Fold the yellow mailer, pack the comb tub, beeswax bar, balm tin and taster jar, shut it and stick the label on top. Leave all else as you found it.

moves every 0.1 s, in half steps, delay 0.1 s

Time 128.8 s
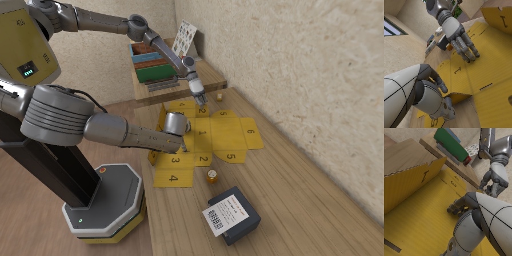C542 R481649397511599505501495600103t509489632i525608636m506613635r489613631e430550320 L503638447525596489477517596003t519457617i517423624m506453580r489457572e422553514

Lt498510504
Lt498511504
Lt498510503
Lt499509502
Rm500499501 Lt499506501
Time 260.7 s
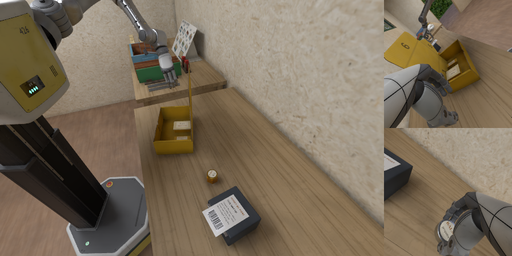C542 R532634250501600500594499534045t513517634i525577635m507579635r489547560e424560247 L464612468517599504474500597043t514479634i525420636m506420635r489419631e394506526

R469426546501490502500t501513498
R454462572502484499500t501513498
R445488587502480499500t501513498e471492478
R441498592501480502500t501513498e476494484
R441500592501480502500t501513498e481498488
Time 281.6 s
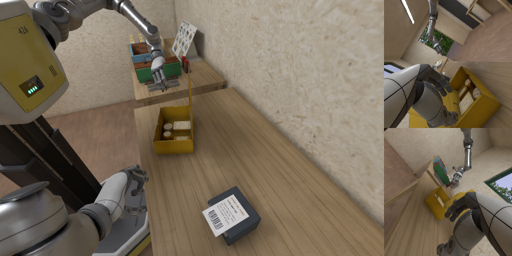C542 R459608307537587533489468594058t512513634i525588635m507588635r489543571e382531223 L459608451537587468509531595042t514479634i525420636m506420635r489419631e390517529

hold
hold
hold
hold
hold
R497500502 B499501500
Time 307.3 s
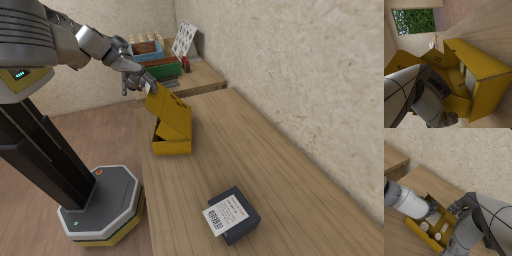C542 R440589411498600500599502515103t509490633i525612635m507613635r488613631e429513322 L466620435586551501499500600035t513481634i523428634m507430635r489431631e380579533

Lt500497500i501499501
Lt501497500
Lt500497500
Lt500497500
Lt500497500
Lt500497500
Lt500497500
L496498498
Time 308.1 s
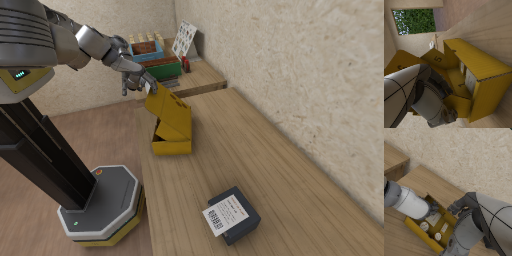C542 R440589411498600500599502515103t509490633i525612635m507613635r488613631e429513322 L466620434586551501499500600031t515474634i524426636m507427635r489426631e380579533

hold
hold
L497496499
L493496509
L486494515
L462482511500500507500
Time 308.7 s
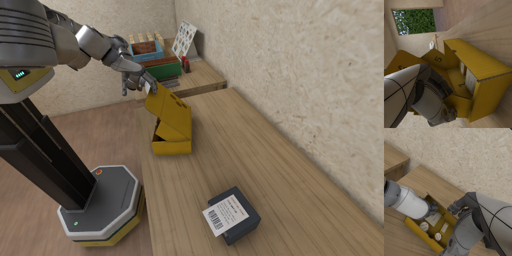C542 R440589411498600500599502515103t509490633i525612635m507613635r488613631e429513322 L465620435586551501499500600030t515472634i524426636m507427635r489426631e380579533

L439466504499500514500
L426458498500500519500e511440531
L430462500501500518500e511442526
L457476510500500512500
L486490523t500502500i500498500m500498500r500498500
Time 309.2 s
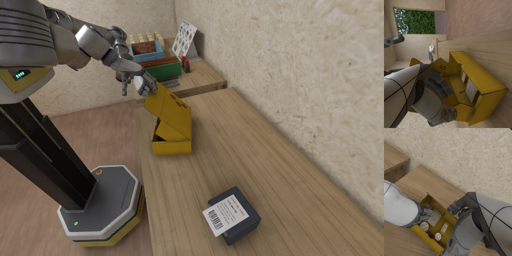C542 R440589411498600500599502515103t509490633i525612635m507613635r488613631e429513322 L450613437579561500499500600029t515472634i524426636m507427635r489426631e379568541

L497498549t499505500i500495500m500494500r500495500
L499498573t499508500i500492500m500491500r500492500
L497498581t498510500i500490500m500490500r500490500
R495500499 L501496576501498502500t498511500i500489500m500490500r500489500
R482510497500500504500 L515484549499490510500t498511500i500489500m500489500r500489500
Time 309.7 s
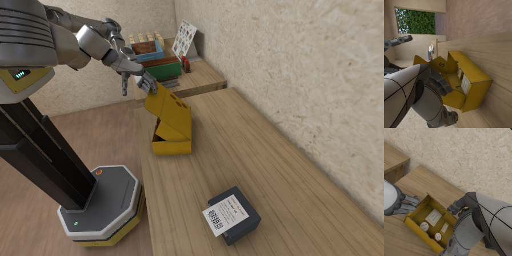C542 R440589411498600500599502515103t509490633i525612635m507613635r488613631e429513322 L448612452578563500499501600046t514480634i524418636m507417635r489417632e369559550

R469524495498500508500 L533470520496480521500t498511500i500489500m500489501r500489500
R466530494499500510500e504514507 L540462504495476526500t498511500i500490500m500489501r500490500
R469532495499500510500 L539462502496476528500t498510500i500490500m500490500r500490500
R467532496499500510500 L536464502496476528500t498510499i500490499m499490499r500490500
R468532498499500510500 L537466499495476526500t498510499i500490499m499490499r500489500
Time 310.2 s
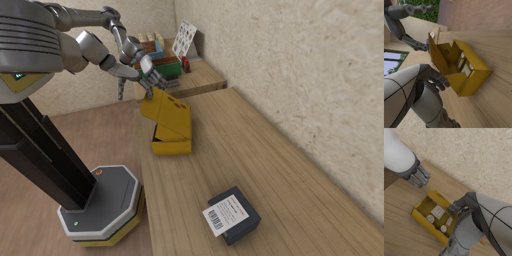C542 R433595411492600499599508515103t509490633i525613635m507613635r488613631e429516323 L456605460564576509483503598082t511498634i525400636m507400636r489399632e375544551

R471534499499500510500 L538474489497476525500t499509499i500491499m500491500r500491500
R474536499497500511500 L539484476497476525500
R477538497497500511500 L543498458495476526500e575488450
R480540498499500510500 L543512444495476526500
R482540497499500510500m499498500e501528506 L543518435495476526500
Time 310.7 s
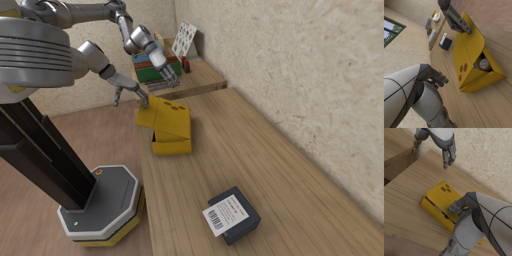C542 R426605411483598497597518515103t509490633i525612635m507614635r488613631e430524325 L467601456539590517460500592104t509510633i525388635m507388635r489387632e392536542

R485540498499500510500e500526504 L541522431495476526500
R487540498499500510500e499528503 L541524431497476525500
R487542498499500510500e499528503 L541526431497478525500
R492542498499500510500 L542524430494478525500
R495538499499500510500 L543524432494476525500
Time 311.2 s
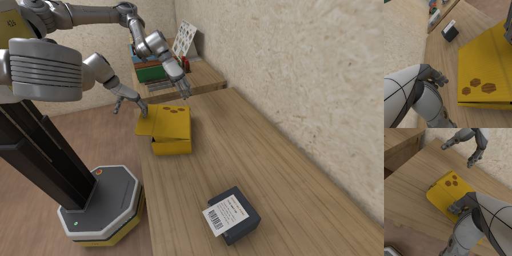C542 R422618411473596496595527514103t509490633i525611635m506613635r488613631e430533327 L479610436507598518440490580104t509510633i525388635m507388635r489387632e415540518

R495524499 L537528438496476524500
R495508499501500502500m501498501 L531538442495478522500
R497500499 L516558453496486512500
L499574468e508544455
L484566484e500540477
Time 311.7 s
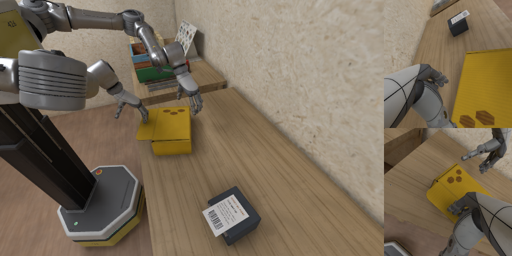C542 R421622410470595496594531514103t509490633i525611635m506612636r488613631e430535327 L486620422485598514430480569104t509510633i525388635m507388635r489387632e422546501

L474542495
L479520501
Rm500501500
L497498499
hold
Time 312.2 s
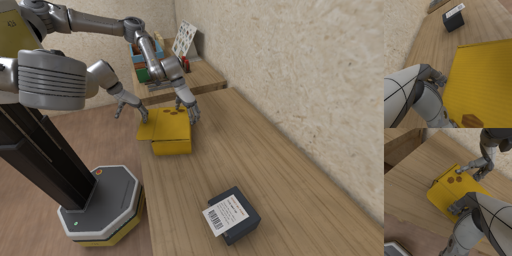C542 R421622410470595496594531514103t509490633i525611635m507611636r488613631e430535327 L483630420486598513430481569104t509510633i525388635m507388635r489387632e421552499

R496502498
R486522497m500502499 L494498501
R477544493500498500500 L492498502500498500500
R478548495 L494498501
R484542496e495532503
R489544497501500497500e494534506 L498500501501500502500
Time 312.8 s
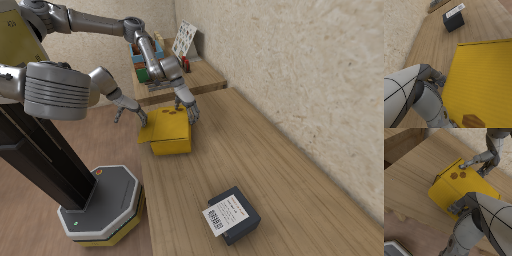C542 R418629410470595495594530516103t509490633i525611635m507613634r488613631e429542327 L482630420486598513429481568104t509511633i525387635m507388635r489387632e421552500

R495550499501500490500m499502501e492544502 L498500501
R496552498503500482500e488554503 L499498498
R496548498504500476500r500501501e485556502
R495540499504500479500r500502500e486550504
R496532498503502486500m500503500e488538503
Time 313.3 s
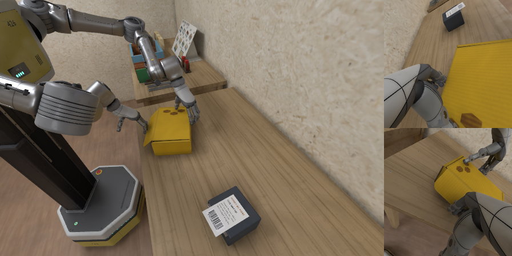C542 R417641410483599497597517516103t509490633i525611635m506611636r488613631e427554328 L482630420485598514429480568104t509510633i524387634m507388635r489387632e421552500

R499522498503502489500 Li501501501
R499514498502500492500
hold
Rm500503499
Li502503501
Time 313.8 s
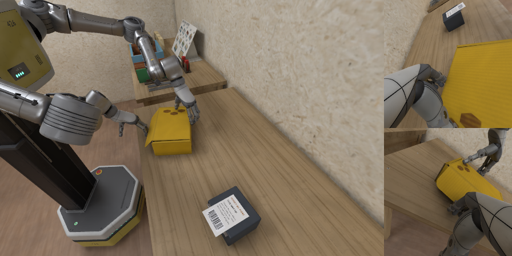C542 R417646410493600499598507516103t509490633i525611635m506611636r488614631e425561329 L482630420485598514429480568104t509510633i524386634m507388635r489387632e421552499

hold
Rm500505499
R502498499501500497500 L497498499503500501500
R502492499502500487500m500505498 L499494498507500508500i501503501
R504484500503502477500m500506498 L501490495512502512500i501504501
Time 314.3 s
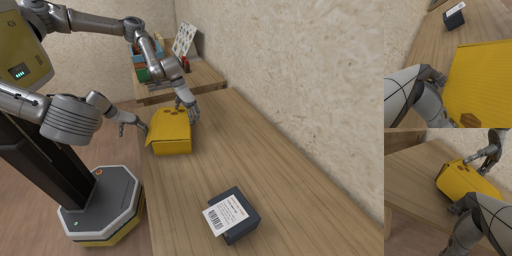C542 R417646410495600500599505516103t509490633i525611635m507610636r488614631e424561329 L482630420485598515429479567104t509510633i525386634m507388635r489387632e422552499

R506482499503502470500e497514511 L502490492515502514500i501506501
R506480499504500465500m499509498e498516515 L502488492517502518500i502507502
R506478499506500464500e495518515 L502488492517502518500i502508503
R507478500507500465500m499510498e495516515 L500488493515502517500i502510503
R505486501503500477500 L497492495509502511500i502512503
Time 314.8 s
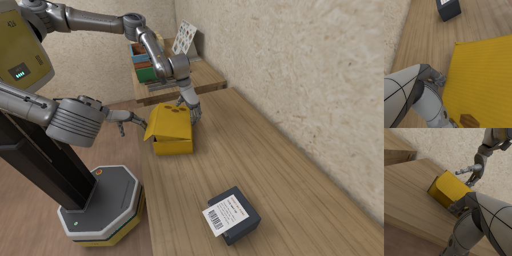C542 R420641410524597504596476516103t509490633i525611635m507611635r488614631e423566332 L484627419471591528434460563104t509510633i524386634m507388635r489387632e427546488

Li502512503
Li502511503
Li502511503
R502498499
Rm499505499 Li502511502
